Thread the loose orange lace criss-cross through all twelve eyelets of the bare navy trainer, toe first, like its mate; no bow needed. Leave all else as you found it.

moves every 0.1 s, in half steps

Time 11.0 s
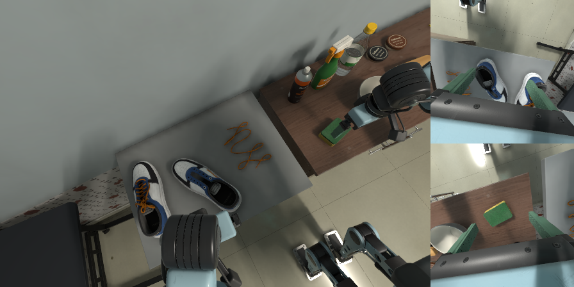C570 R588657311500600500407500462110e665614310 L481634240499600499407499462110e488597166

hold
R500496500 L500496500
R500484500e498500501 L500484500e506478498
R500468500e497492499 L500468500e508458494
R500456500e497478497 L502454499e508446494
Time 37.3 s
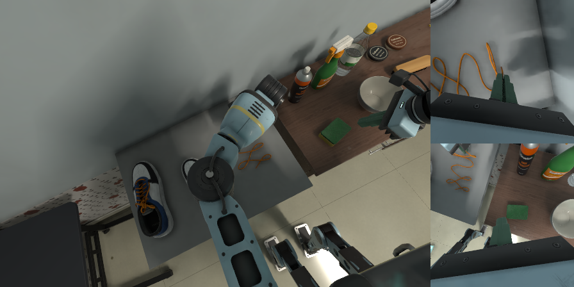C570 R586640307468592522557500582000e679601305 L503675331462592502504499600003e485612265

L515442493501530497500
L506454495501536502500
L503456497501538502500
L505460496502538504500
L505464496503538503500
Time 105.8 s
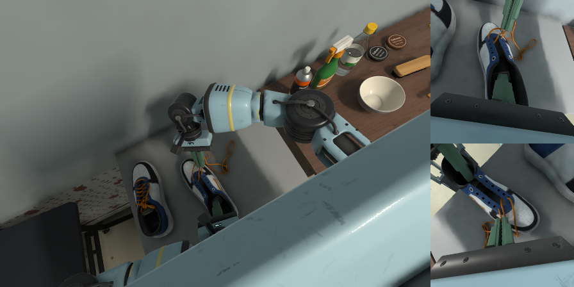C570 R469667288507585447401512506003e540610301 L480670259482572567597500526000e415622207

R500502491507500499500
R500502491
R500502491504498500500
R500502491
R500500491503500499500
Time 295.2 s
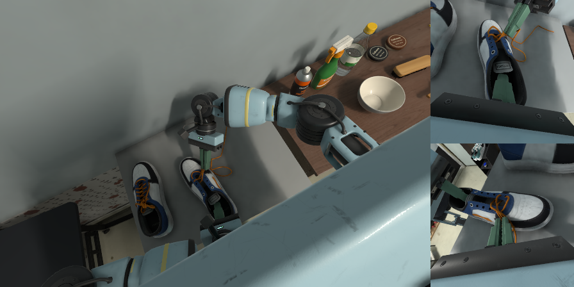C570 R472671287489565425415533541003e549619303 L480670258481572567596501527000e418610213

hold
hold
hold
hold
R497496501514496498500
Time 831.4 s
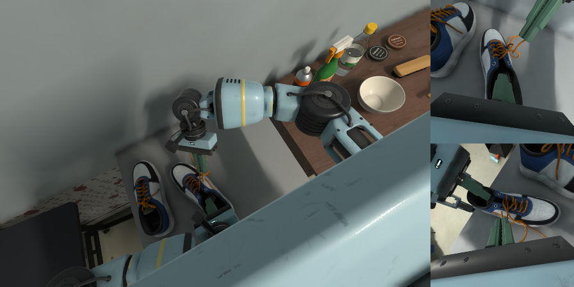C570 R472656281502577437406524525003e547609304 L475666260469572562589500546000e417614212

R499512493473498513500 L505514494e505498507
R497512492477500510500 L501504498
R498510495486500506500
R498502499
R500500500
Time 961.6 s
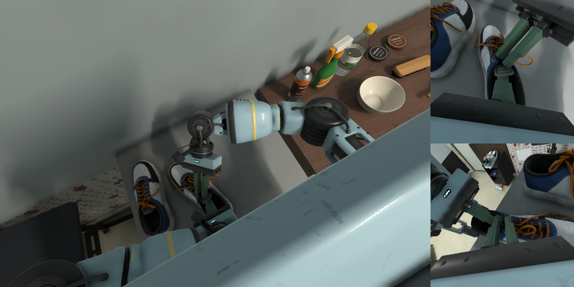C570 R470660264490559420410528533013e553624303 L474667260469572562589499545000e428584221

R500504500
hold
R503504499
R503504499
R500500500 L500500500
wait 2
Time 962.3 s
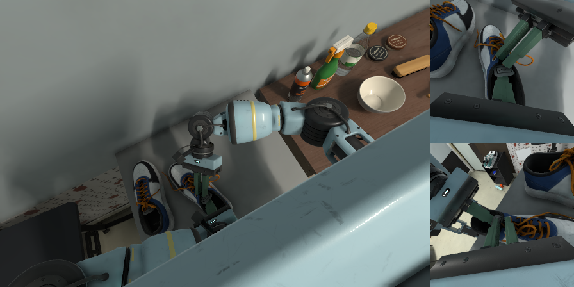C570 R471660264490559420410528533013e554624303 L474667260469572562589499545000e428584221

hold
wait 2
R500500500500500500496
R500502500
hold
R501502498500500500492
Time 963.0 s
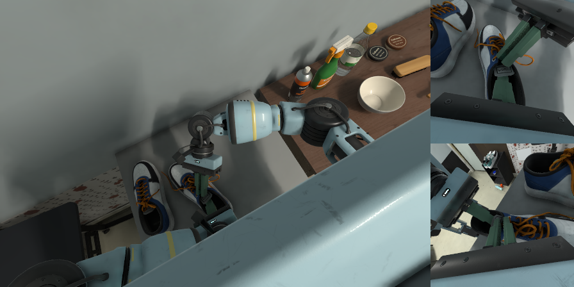C570 R471660264490559420410528532008e553624303 L474667260469572562589499545000e428584221

hold
R501502498
hold
hold
hold
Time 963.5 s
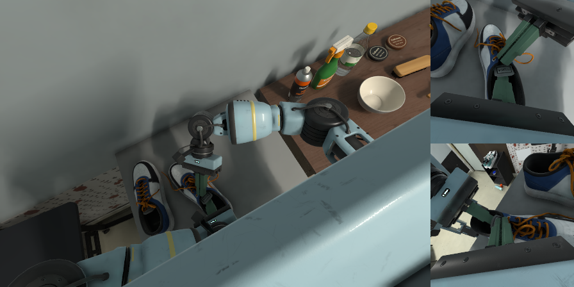C570 R470660264489559420410528533002e554624303 L474667260469572562589499545000e428584221

hold
hold
R501498498493502501500 L501504498
R500494496486506502500 L504510497
R498488495483516502500 L507512495
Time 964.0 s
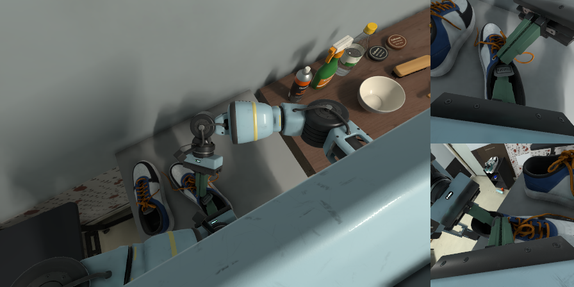C570 R470660264486554417411529534003e554626303 L475668260469572562589499545000e428585222

R498484495483524502500 L508508493
R497484496486530502500 L507502490
R496484498489534499500 L507496490
R495482502497536496500 L509494491
R495482504502534496500 L509494491
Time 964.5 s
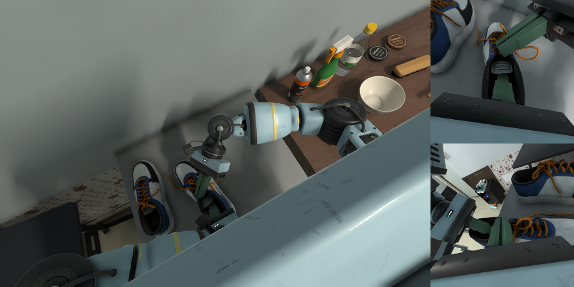C570 R469656263462548421424533556003e566629305 L477668258469572562589499545000e429586223

R496488503502520496500 L508498493
R500498500501508498500
hold
hold
R500500500
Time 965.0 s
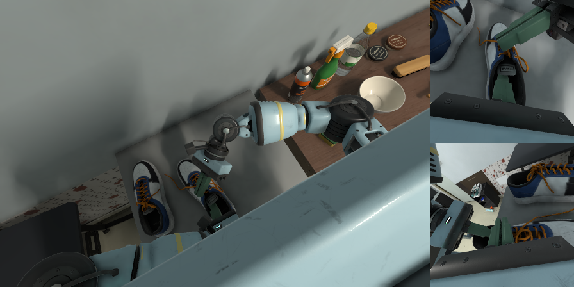C570 R469655263458549424428534561003e570628306 L477668257469572562589499545000e430586223

hold
hold
hold
hold
hold
hold
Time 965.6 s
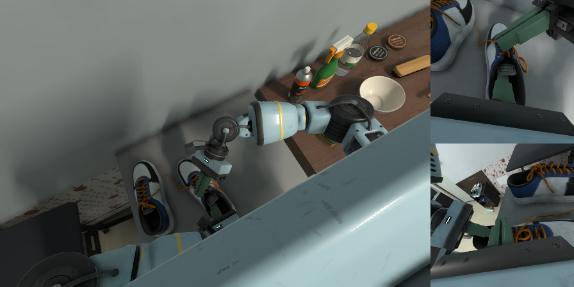C570 R469655263458549424428534561003e570628306 L477668257469572562589499545000e430586223

hold
R500498496508506511500
R497496492519514521500
R496492495523518525500 L500498500
R492490498523518525500
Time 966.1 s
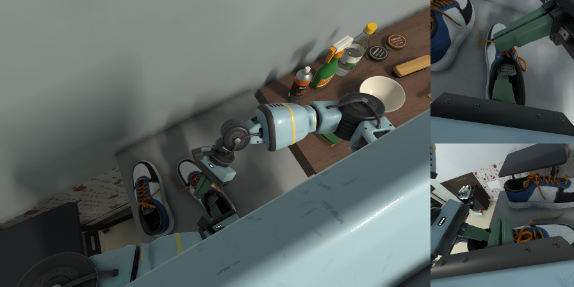C570 R469654262446551433431518570003e575627307 L477668257469572562589499545000e430586223

R487488503520518522500
R479482505517520520500e514478507
R460474517510522512500
R440468530503524504500
R427466537500526500500
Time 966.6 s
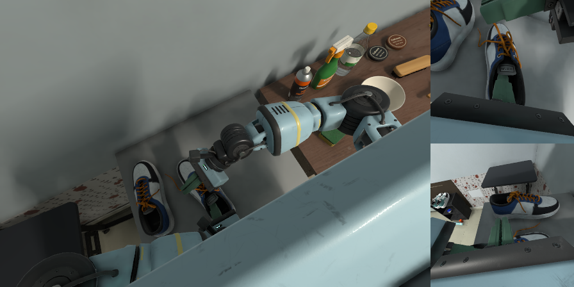C570 R458648267427550453446500584003e575622308 L477668257469572562589499545000e430586223

R427466537500530500500
R435466530500534500500
R442466524500536500500
R450468519502528501500
R460474513500516500500
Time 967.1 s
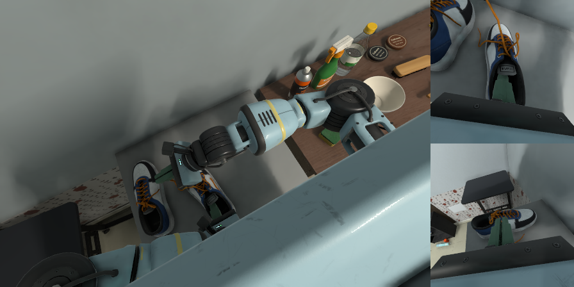C570 R442639273417550475471500596003e563614308 L477668257469572562589499545000e430586223

R477484506500508500500
hold
R500500500
hold
R497500501
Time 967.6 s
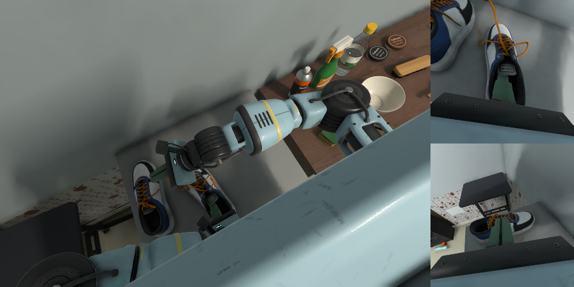C570 R440638274417550477473500596003e560614308 L477668257469572562589499545000e430586223

R487492503
R475484505
R467480508e471480496
R467478508
R467478508
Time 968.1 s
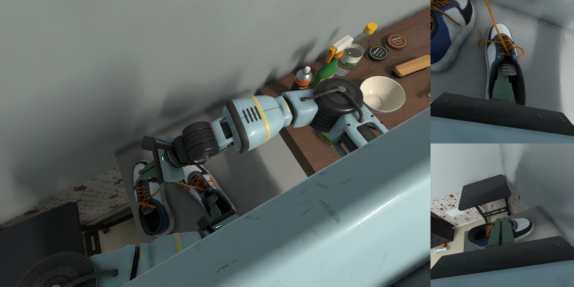C570 R433633275417550476473500596003e554611307 L477668257469572562589499545000e430586223

R467478508
R467480508
R470480507
R482486504
hold
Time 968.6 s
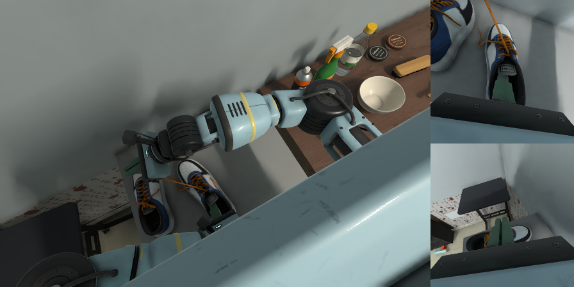C570 R426629277417550476473500596003e547608305 L477668257469572562589499545000e430586223

R499500502
hold
hold
R497498501
R493496501
R490494502
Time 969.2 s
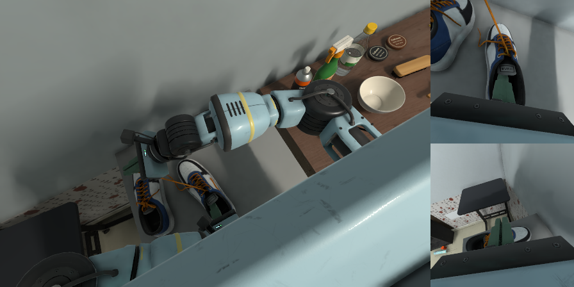C570 R425628277417550476473500596003e547608305 L477668257469572562589499545000e430586223

R490494502
R492494503
R492494503
R492494503
R490494502
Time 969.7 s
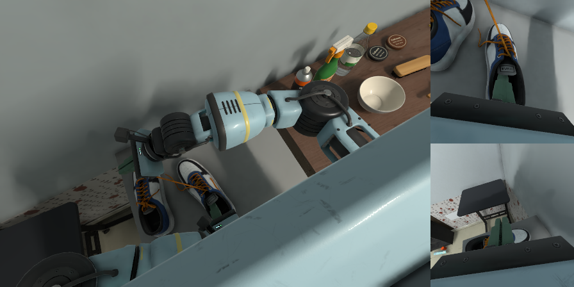C570 R422627278417550476473500596003e544607304 L477668257469572562589499545000e430586223

R490494502
R492494503
R492494503
R490494502
R490494502
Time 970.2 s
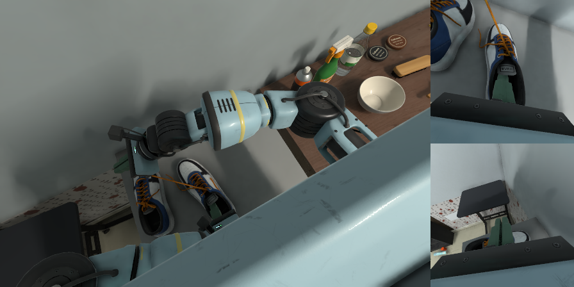C570 R420625278417550476473500596003e542606303 L477668257469572562589499545000e430586223

R490494502
R500500500
hold
hold
hold
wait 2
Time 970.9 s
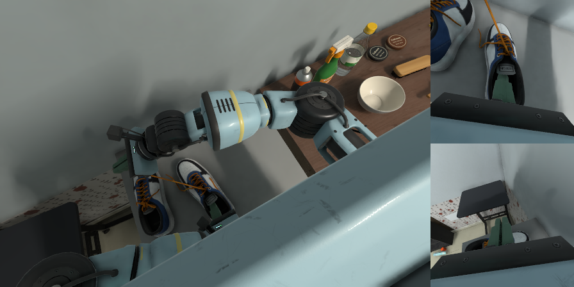C570 R420625278417550476473500596003e542606302 L477668257469572562589499545000e430586223

R528502519501508489500
R555504537505518478500
R569504545506520471500
R572506544504520471500
R575508546503524472500
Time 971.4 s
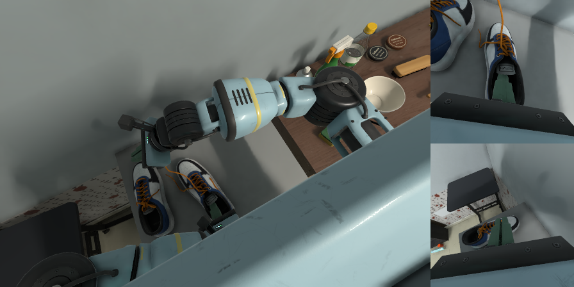C570 R431626285423563487484500599003e550599306 L477668257469572562589499545000e430586223

R579512547501526476500
R587520549498526477500e555476515
R593530550498528477500e562480514
R592536549498528479500e562488511 L504496497
R584542546498528479500 L506494492
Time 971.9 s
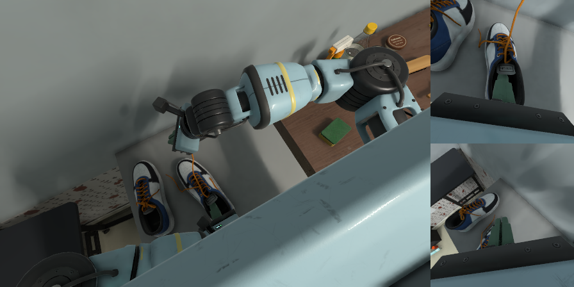C570 R454631299438578505509501600003e566593310 L477668257469572562589499545000e430586223

R570548538498530481500 L507490490
R556554531498530486500 L507486490
R548566525497532489500 L507476490
R543576522497532492500 L506472492500498500500
R535584520496532494500 L508474497498486499500
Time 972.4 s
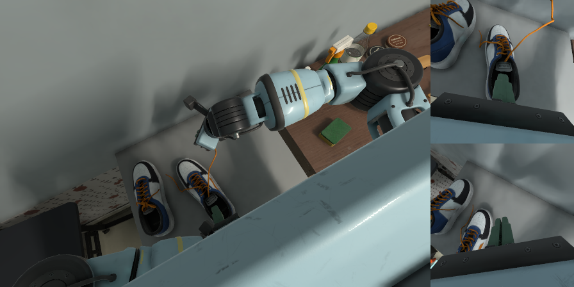C570 R471646308453586518537501593003e573598311 L479663255469572562589499545000e430584223

R529584517498532495500e500532500 L510478503496474498500e526496516
R523578516498528495500e496528498 L509482505496466498500e530500520
R518568514499522497500e496528498 L507482504496466498540
R513560514500516500500 L504480500496476498540
R511560513500514500500 L505480498495486497540
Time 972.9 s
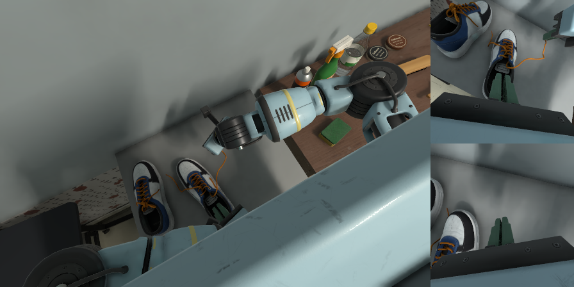C570 R478668313462588528560500580003e573606311 L482657255456574550575499567013e436584227

R510554516500514500500 L503476499496498495540
R508552515500512500500 L503478499497508496540
R504548513500512500500 L503486499498508499540
R501542512500512500521 L502496501500502500540
R500524509 L499500502500500500539
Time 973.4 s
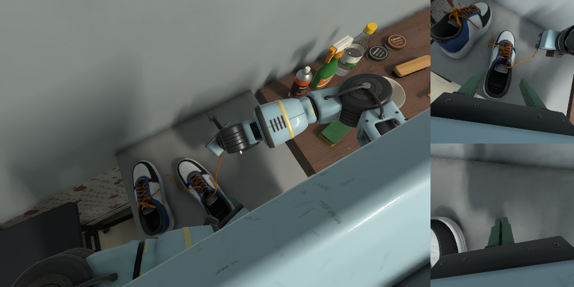C570 R479681316465588532568500573003e572614310 L483653255458577549576500565078e435581225

R500508504 L500500500
hold
hold
hold
R503494499
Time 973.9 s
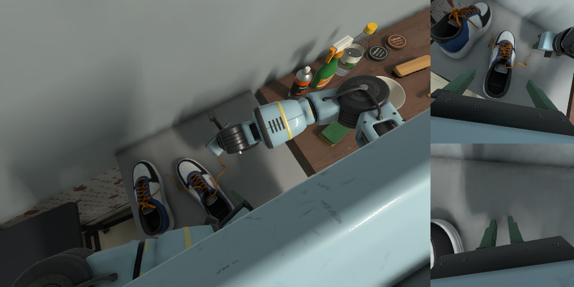C570 R479683317466588532570500572024e572615310 L483653255458576549576500565110e434581225

R505466498e504476505
R508434497e510460507
R513420496e517456506
R519422494500500500536
R522424496499496497500
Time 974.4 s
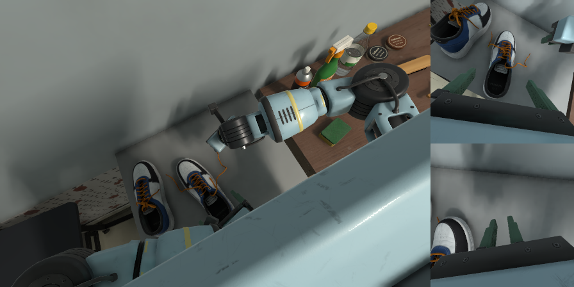C570 R481669316466588533569500572024e576606311 L483653255458576549576499565110e434581225

R529430497497492496500
R537430499497490496500
R546432499496488498500
R555434502496488498500
R563436503497488496500e570468491 L500500500
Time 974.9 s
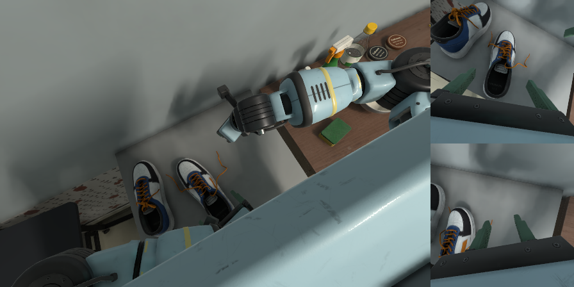C570 R493648316465590528562500578058e589597311 L483653255458576549576499565110e434581225

R570438504497488496500e573468486
R568446504497490496500e572476483
R546466503499494497500
R517490502
hold
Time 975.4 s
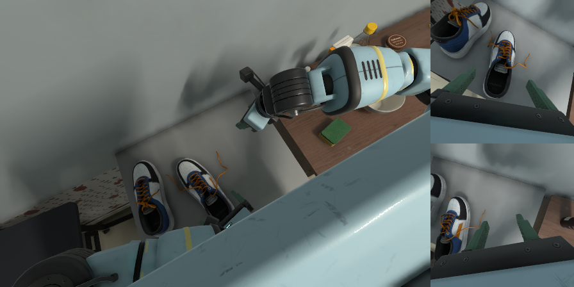C570 R507637316465591524556500583060e603592308 L483653255458576549576500565110e434581225

R497500501500500500500
L500506500
R500500500 L499534502
L495564504500502500500
L495574506e505542512
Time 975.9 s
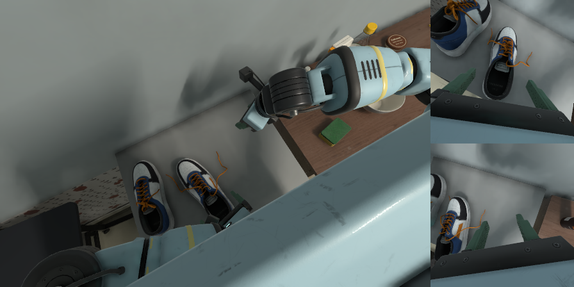C570 R506637316465591524556500583060e603592308 L482658255458576549576500565110e435586226

L495566504e506536510
L499556502500502500500e507534508
L500546500e504530506
L500538500e504526505
L500532500e504520505
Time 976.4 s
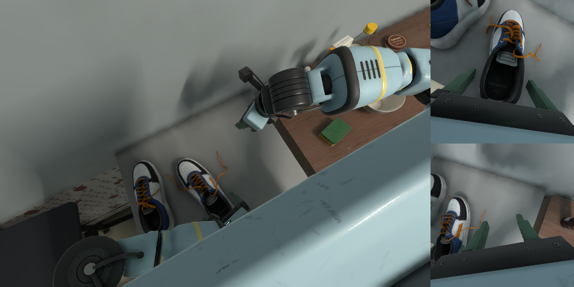C570 R506637317465591524556500583060e602592308 L481674256459576550577500564110e437595229

L500518500
hold
hold
hold
L500500500500500500496
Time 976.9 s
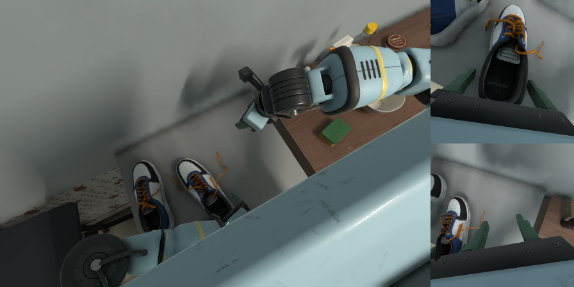C570 R506637317465591524556500583060e603592308 L481677256459576550577500564110e437596229

hold
L500500500500500500496
L500500500500500500496
L500500500500500500496
L500500500500500500496
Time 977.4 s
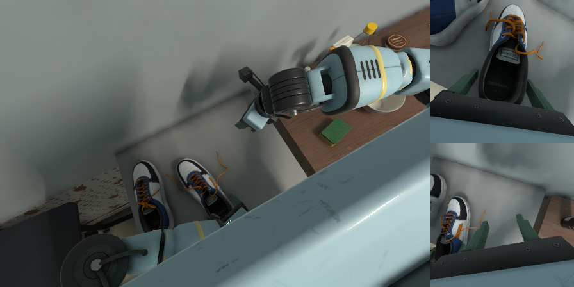C570 R506637317465591524556500583060e603592308 L481677256459576550577500564098e437596229

L500500500500500500496
L500500500500500500496
L500500500500500500496
L500500500500500500496
L500500500500500500496
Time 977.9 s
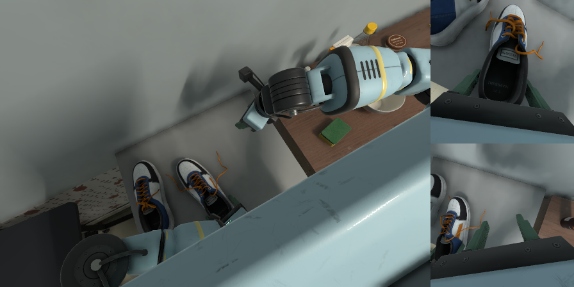C570 R506637317465591524556500583060e603592308 L481677256459576550577500564087e437596229

L500500500500500500496
L500500500500500500496
L500500500500500500496
L500500500500500500496
L500500500500500500496
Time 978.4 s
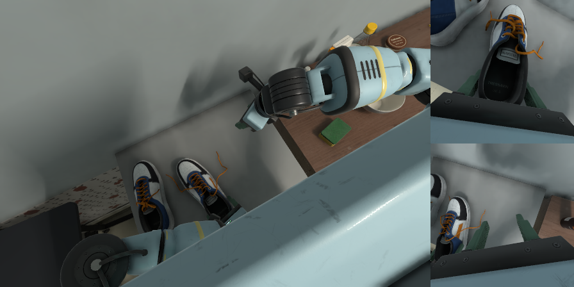C570 R506637317465591524556500583060e603592308 L481677256459576550577500564078e437596229

L500500500500500500496
L500500500500500500496
L502500501500500500496
L502500501500500500496
hold
L502500501500500500496
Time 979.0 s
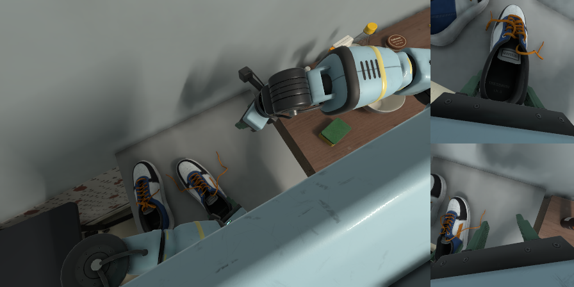C570 R506637317465591524556500583060e603592308 L481677256459576550577500564073e437596229

hold
L500500500500502500505
hold
hold
hold
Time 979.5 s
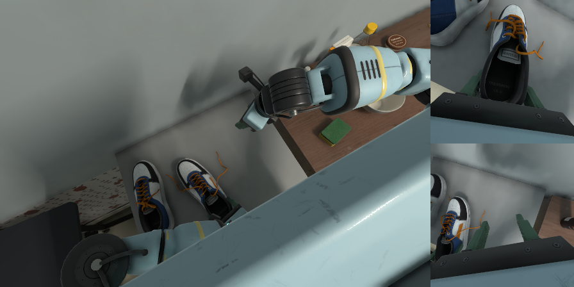C570 R506637317465591524556500583060e603592308 L481677256459576550577500564073e437596229

L503500511498492499500
L509500522498484499500
L509500527500480500500
L510500525500480500500
L507500526500482500500
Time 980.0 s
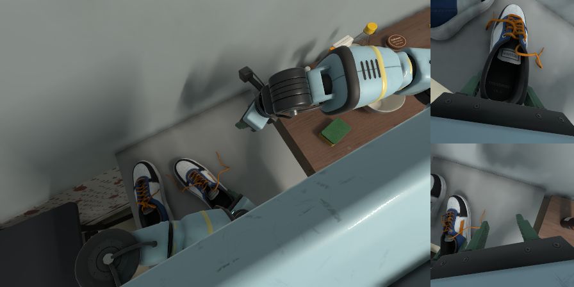C570 R506637317465591524556500583060e603592308 L483677261453577544567499574073e441599231

L510500525500482500500
L510500525500482500500
L508500524500482500537
L505500516
L502500505500496500500
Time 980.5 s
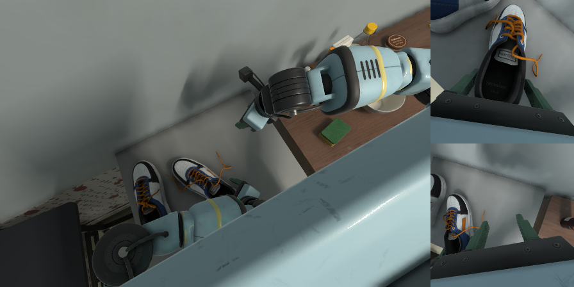C570 R506637317465591524556500583060e602592308 L485677267447577536555499583103e446602233

hold
hold
hold
hold
hold
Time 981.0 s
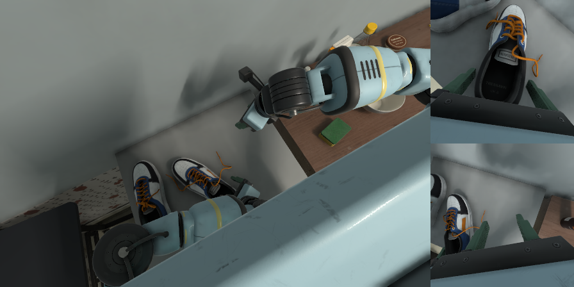C570 R506637317465591524556500583060e603592308 L485676267447577536555499583110e446602233

L500468500
L500436500e493456496
L500424500500502500500
L498430499
L495436497496508498500
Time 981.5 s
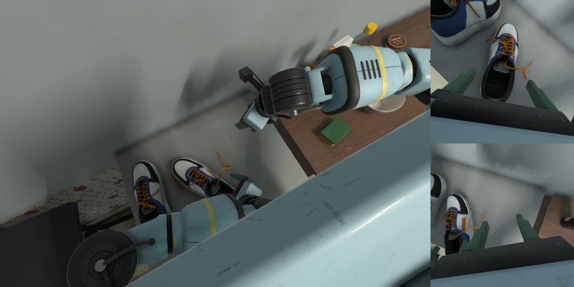C570 R506637317465591524556500583060e603592308 L485662267447577536556499583110e444593232

L488440496496514495500
L470444489494522495500
L450448479492528494500
L431452471493532492500e399454421
L421456466491532491500
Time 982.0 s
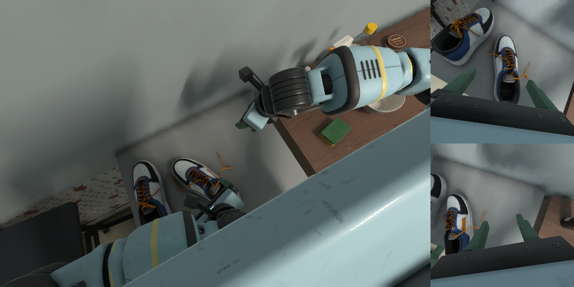C570 R506637317465591524556500583060e603592308 L473646262462582542574500567110e426581219

L419460465491530491500
L423466467491530491500
L431474473494532495500
L439476480496532498500e444498399
L442478486496532500500e455498405
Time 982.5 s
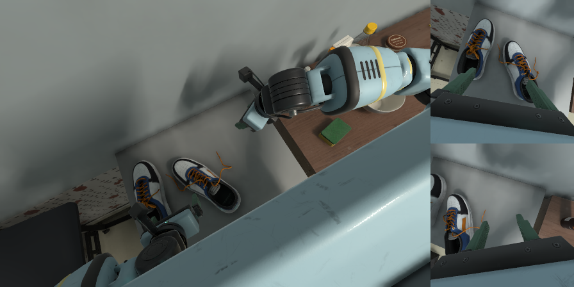C570 R506637317465591524556500583060e603592308 L454638254479587545590500543110e403579190

L440480489496534500500e463504407
L439482496496534500500e467508411
L438484497497534501500e477512423
L440484503498534499500e482514430
L442490504496532498500e486514441
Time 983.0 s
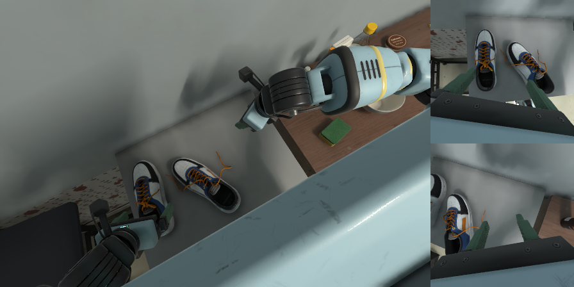C570 R506637317465591524556500583060e603592308 L440634253493589546599500516110e396581168

L443492506496532500500
L446494508497532501500
L466498505500520500500
L488500501500508500500
hold
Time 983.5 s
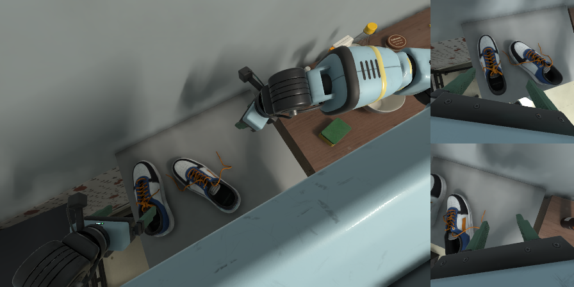C570 R506637317465591524556500583060e603592308 L429633254503590544600499495110e395584160

hold
hold
hold
hold
hold
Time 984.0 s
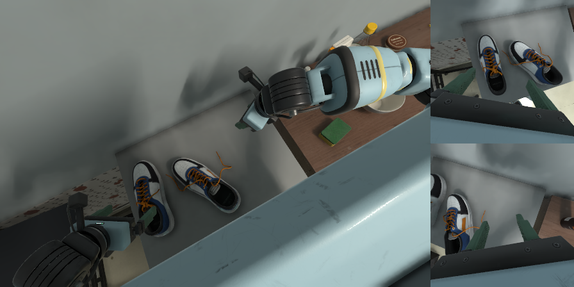C570 R506637317465591524556500583060e603592308 L429633254503590544600499495110e395584160

hold
hold
hold
